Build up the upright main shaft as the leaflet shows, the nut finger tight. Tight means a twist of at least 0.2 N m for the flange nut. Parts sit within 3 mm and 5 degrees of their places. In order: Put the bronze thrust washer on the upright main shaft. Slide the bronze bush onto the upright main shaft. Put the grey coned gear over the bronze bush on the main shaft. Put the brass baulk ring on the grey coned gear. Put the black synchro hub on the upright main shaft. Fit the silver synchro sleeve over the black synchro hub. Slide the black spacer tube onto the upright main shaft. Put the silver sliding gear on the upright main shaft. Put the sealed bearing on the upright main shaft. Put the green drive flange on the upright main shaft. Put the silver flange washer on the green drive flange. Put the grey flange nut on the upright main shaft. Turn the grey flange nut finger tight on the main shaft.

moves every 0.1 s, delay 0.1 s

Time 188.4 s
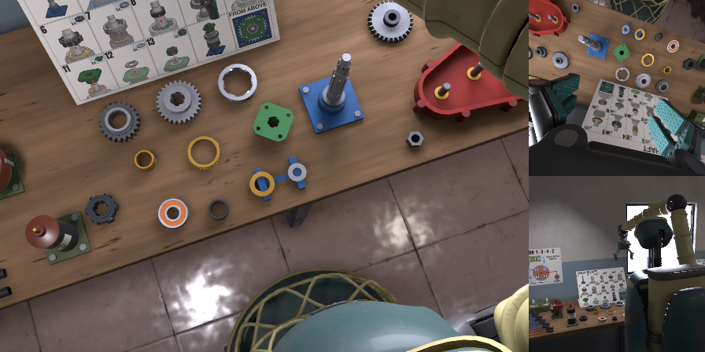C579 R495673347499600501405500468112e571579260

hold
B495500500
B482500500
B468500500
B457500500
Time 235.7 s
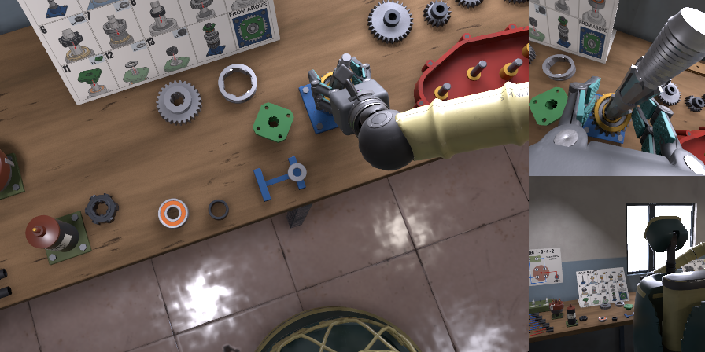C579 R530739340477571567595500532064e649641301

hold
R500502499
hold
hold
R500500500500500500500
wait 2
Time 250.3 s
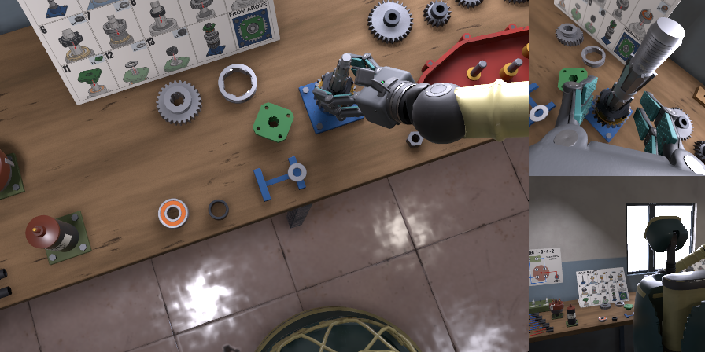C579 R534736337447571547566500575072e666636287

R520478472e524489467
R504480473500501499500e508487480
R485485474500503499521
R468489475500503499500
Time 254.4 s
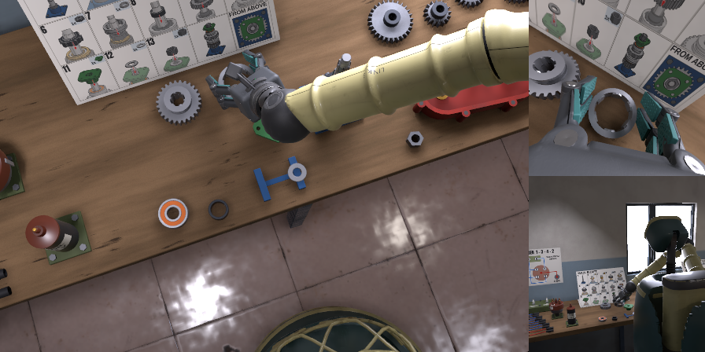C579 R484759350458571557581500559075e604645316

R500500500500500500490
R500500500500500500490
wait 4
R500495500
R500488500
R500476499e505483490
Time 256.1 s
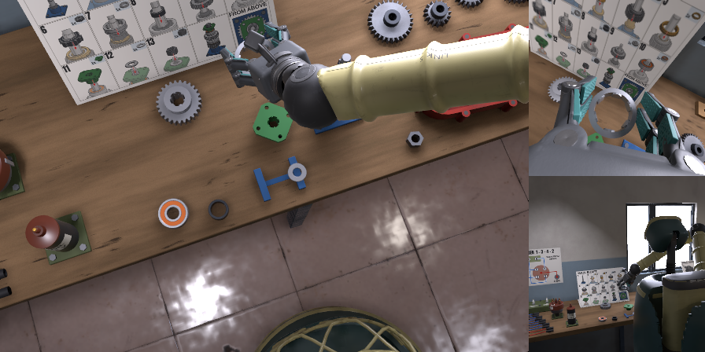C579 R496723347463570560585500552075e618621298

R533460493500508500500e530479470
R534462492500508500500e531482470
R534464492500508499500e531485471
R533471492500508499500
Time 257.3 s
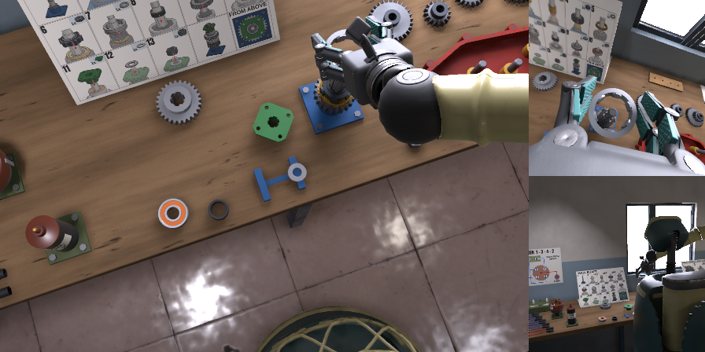C579 R530700339477571567595500532075e650610273

hold
R501503501
R502509503
R501517503
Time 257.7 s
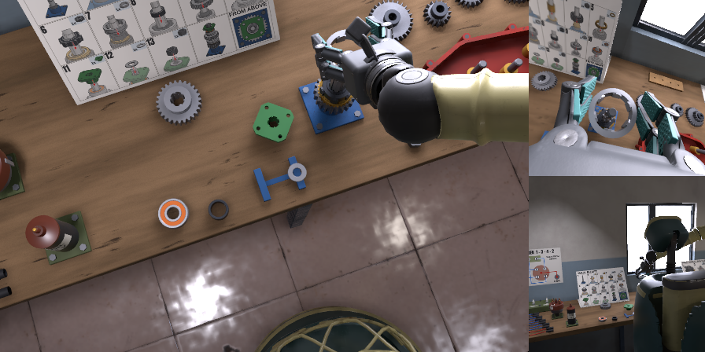C579 R530701340477571567595500532075e650611274

R500524501501500500500e495509513
R500527500e495511516
R500528500e494510516
R500528499e493510516
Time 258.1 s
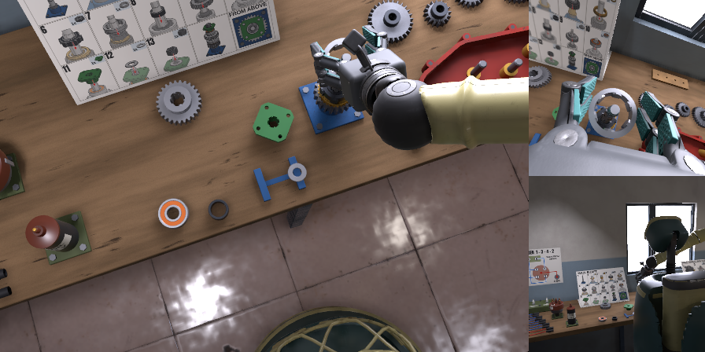C579 R530712341477570567595500532075e648614279

R499528498e493512516
R500528499e493513516
R500528500e494513516
R500524500e494512515
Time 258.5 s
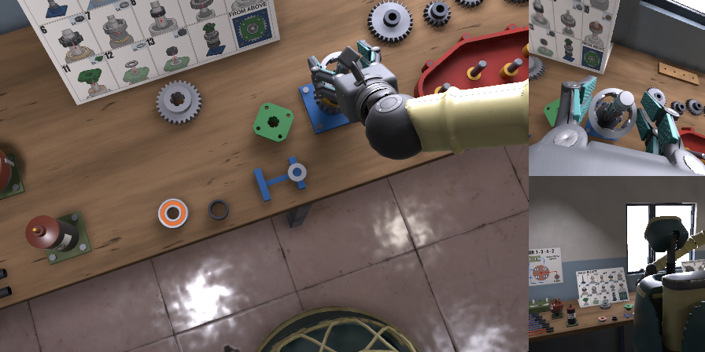C579 R530725341477570567595500532075e645619286

R500520499
R500514498
R500510499
R500510499
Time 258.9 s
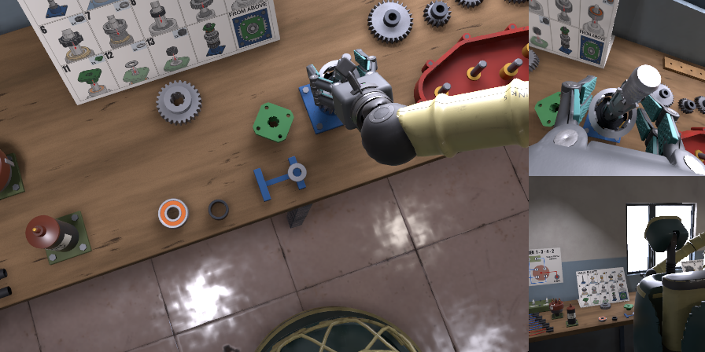C579 R530733341477570567595500532075e642624292

R500511500
R500509500
R500506499
R500503499
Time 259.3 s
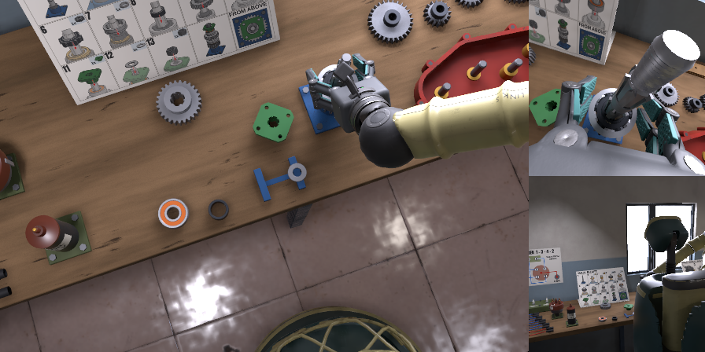C579 R530738341477570567595500532075e641626295

hold
hold
R500499500500500500500
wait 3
R499500500500500500514
hold
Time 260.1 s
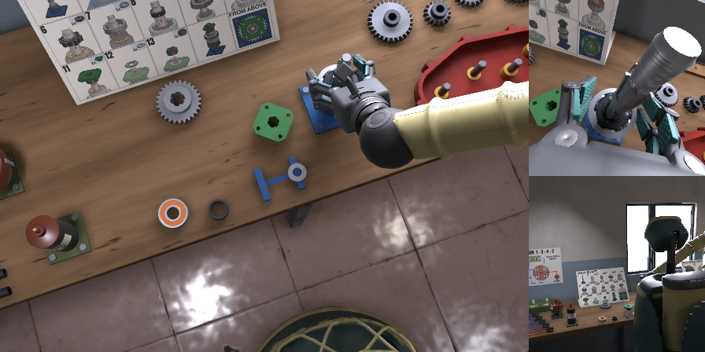C579 R530738341477570567595500532075e641626295

hold
hold
R501499498
R502498494
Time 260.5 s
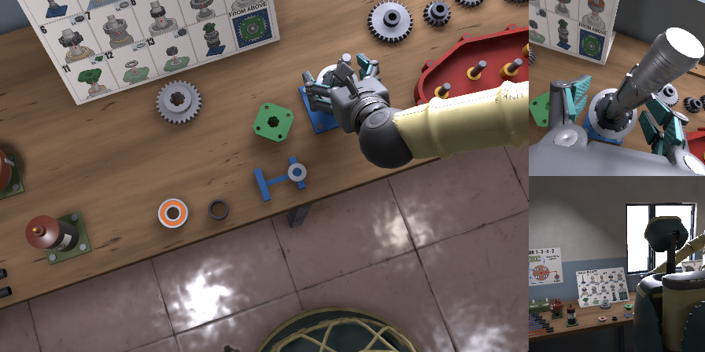C579 R530738341477570567595500532089e641626295

R504494487
R507486477
R505481469e510486483
R497483465e499485487
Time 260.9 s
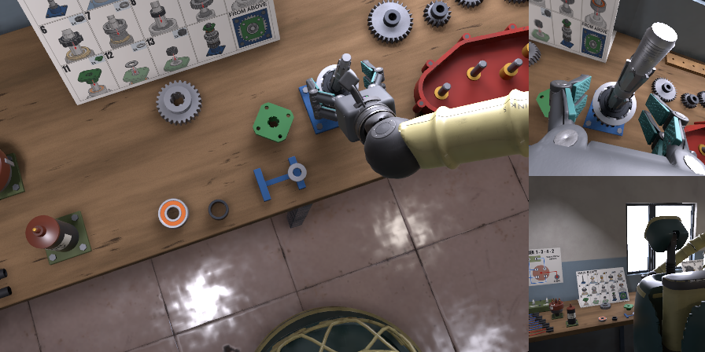C579 R532735335477570567595500532089e643623291

R484491465499500500467e480484495
R470499466e458485504
R460505467e443487510
R457508468e437490511
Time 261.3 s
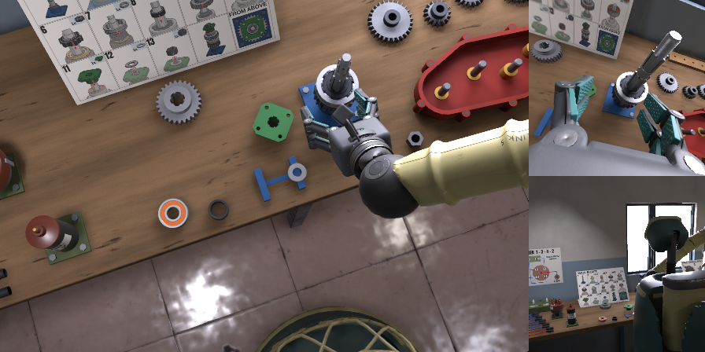C579 R526730320477570567595500532073e635617289

R457508469e437493509
R458507468e437495505
R457507468e438497502
R457507468e439499500
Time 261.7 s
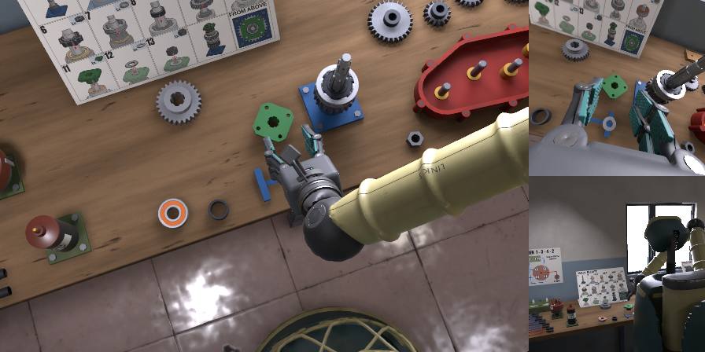C579 R507734306477571567595500532056e607613292

R457507469e440501497
R458508469e441502494
R459509471e444505493
R464512475e451508495
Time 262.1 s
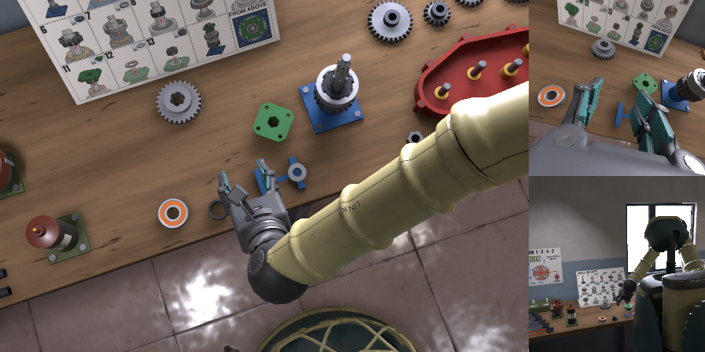C579 R488737292477571567595500532056e579613291

R473514482e461510497
R485513492e476510500
R494510499e489508503
R499506501e497504503
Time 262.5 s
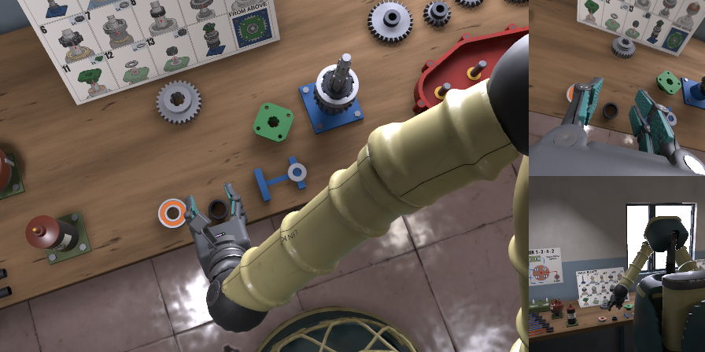C579 R476743284478571567595500532056e562616289

Re500501501
hold
hold
hold
hold
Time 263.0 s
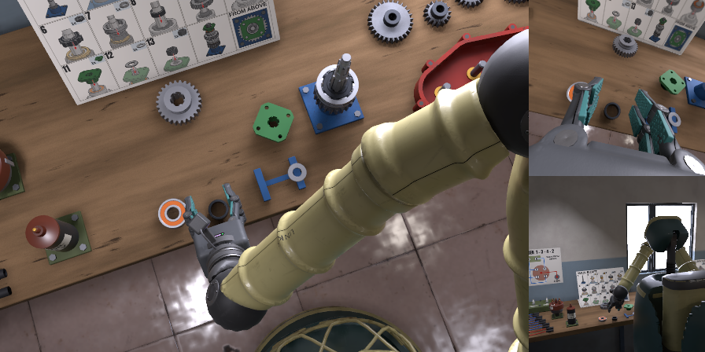C579 R476744284477571567595500532056e561617290

hold
R501500500
hold
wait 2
R500504501
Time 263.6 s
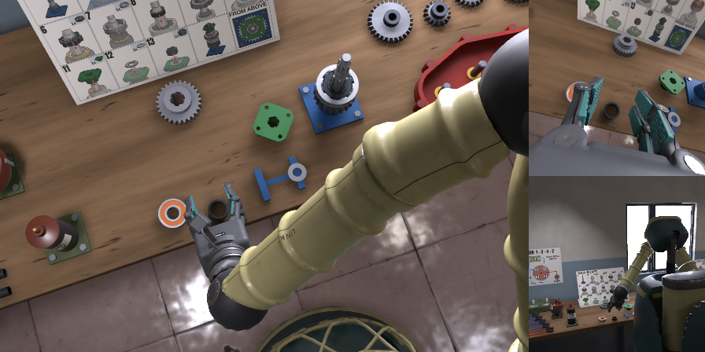C579 R476744284477571567595500532056e561617290

R500510503
R500518505e491513508
R500524506e488518511
R501525505e487517510
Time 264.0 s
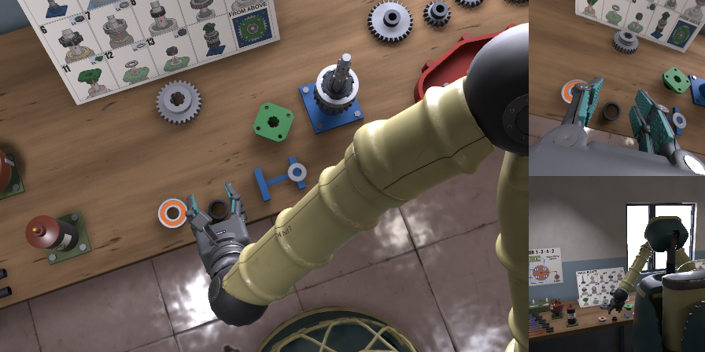C579 R476750286477571567595500532056e559620292

R501520503e489514507
R500514501e492511505
R500511500
R500506500
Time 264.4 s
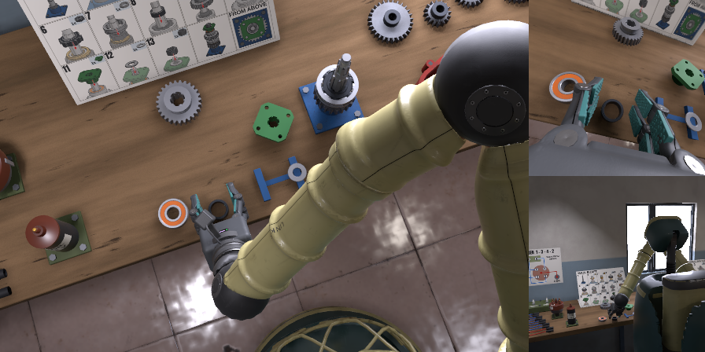C579 R476758287477571567595500532056e554627295

hold
hold
R500500500500500500460
R500500500500500500460
R500500500500500500460
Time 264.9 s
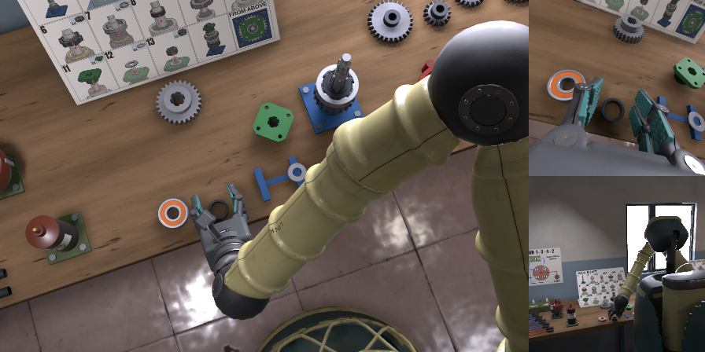C579 R476759287477571567595500533055e553628296

R500499500500500500460
hold
hold
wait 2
R500495500
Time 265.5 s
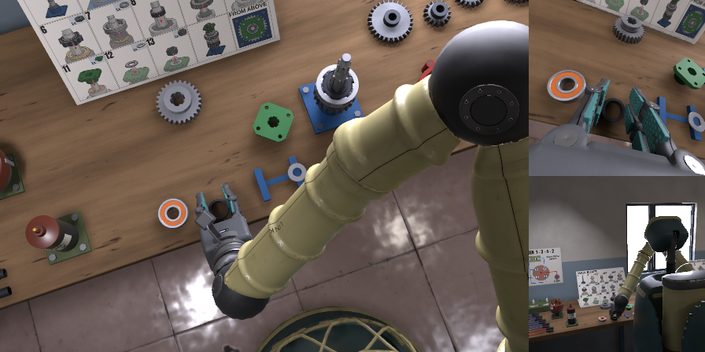C579 R476759287477571567595500533036e553627296

R501488500
R503477502e517485494
R506469506e528480494
R515466515e541478495
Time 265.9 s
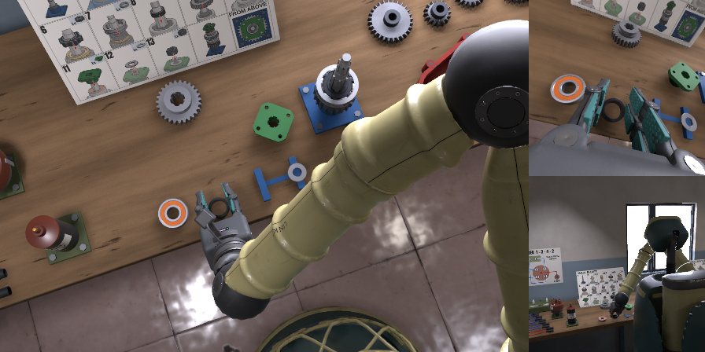C579 R477754287477571567595500533036e557624294

R524466523e552479496
R529467527e557481496
R529468528e558484495
R529469528e557487493
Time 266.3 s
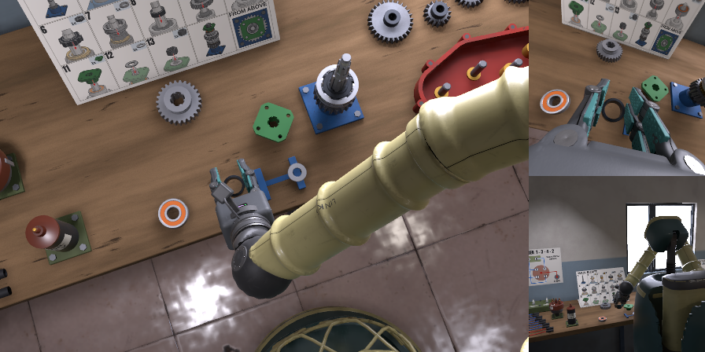C579 R486739296477571567595500533036e579614292

R529469528e557489491
R529469528e556491489
R529469528e555494487
R529468528e554496486
